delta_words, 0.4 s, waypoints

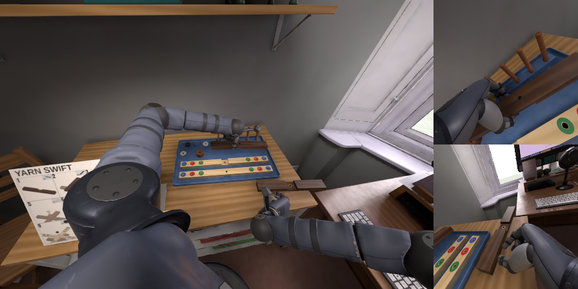R 238 587 306, -2 62 79, 100 0 3, 7, tips 15 31 124, 15 62 125, 6 44 74, -10 40 66, -21 39 60. L 88 558 585, 0 100 0, 6 0 -100, 38, tips 15 -20 124, 23 -73 125, 6 -73 125, -10 -42 56, -22 -41 51. Base. Head 46 44. Camera 637, 0 69 72, 100 0 0

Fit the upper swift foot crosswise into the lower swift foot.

R right 0 open 1t500500500i500501500m500500500r500500499l500500501 L right 43 up 20 near 29 cw 15 tipright 1 close 15t503466488i498519495m500519494r500501501l500500500 B500500500
